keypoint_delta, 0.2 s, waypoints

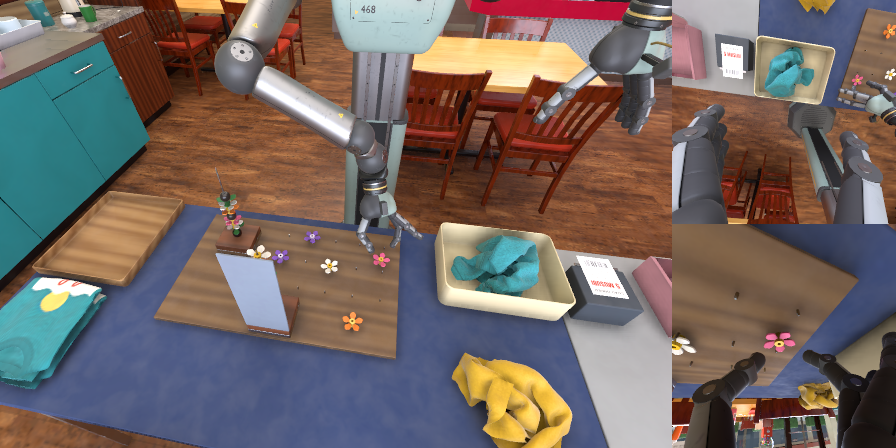R 123 651 545, 16 88 -45, 96 -4 27, 43, tips 0 -31 145, 23 102 129, 0 29 146, -23 99 132. L 451 279 532, 0 100 0, -99 0 10, 126, tips 0 76 145, 23 -74 147, 0 -74 147, -23 -74 147. Base. Camera 718, 0 72 69, 100 0 0

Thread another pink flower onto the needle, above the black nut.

R498510497495501499504500501t500500500i500500500m500500500r500503497 B500500500
